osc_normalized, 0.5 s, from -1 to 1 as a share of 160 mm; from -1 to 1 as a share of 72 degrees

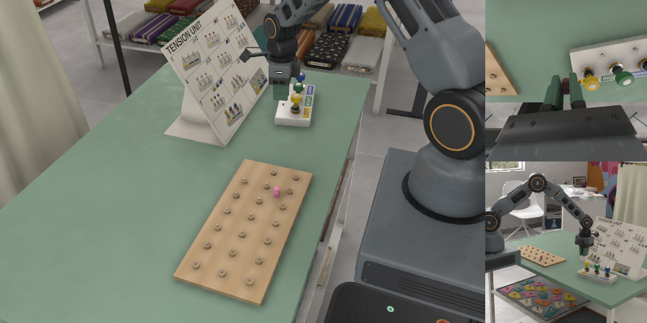R 482 -288 111, 0 1 -100, 20 -98 -1, 14. Base. Camera 153 664 701, 33 -70 -63, -92 -40 -4

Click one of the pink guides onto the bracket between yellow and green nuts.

[0.113, -0.416, -0.263, -0.003, 0.003, 0.001, 0.85, 0.000, 0.000, 0.000]
